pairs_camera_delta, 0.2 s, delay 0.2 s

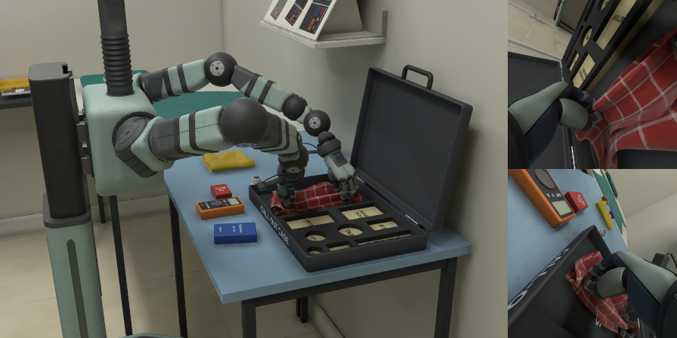R 82 90 1557, 16 87 46, -25 -41 88, 0, tips 12 35 102, 17 47 104, 3 48 104, -11 44 103. L 231 71 1594, 18 85 49, -48 -36 80, 1, tips 13 -33 103, 17 -47 105, 3 -46 104, -11 -43 102. Base. Camera 1484, -2 -93 -37

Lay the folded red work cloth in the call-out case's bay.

R: position x=+0 y=+5 z=-2 rotation rx=-0.2 ry=+0.0 rz=+0.2 grip=-1 thumb thumb_x=+3 thumb_y=+12 thumb_z=-5 index index_x=+0 index_y=-10 index_z=-4 middle middle_x=+0 middle_y=-4 middle_z=-2 ring ring_x=+0 ring_y=-1 ring_z=-1 | L: position x=+2 y=+4 z=-1 rotation rx=+0.1 ry=-0.1 rz=+0.0 grip=-1 thumb thumb_x=+1 thumb_y=-15 thumb_z=-6 index index_x=-1 index_y=+10 index_z=-4 middle middle_x=+0 middle_y=+3 middle_z=-1 ring ring_x=+0 ring_y=+0 ring_z=+0 | base forward=+0 left=+0 turn_left=+0.0
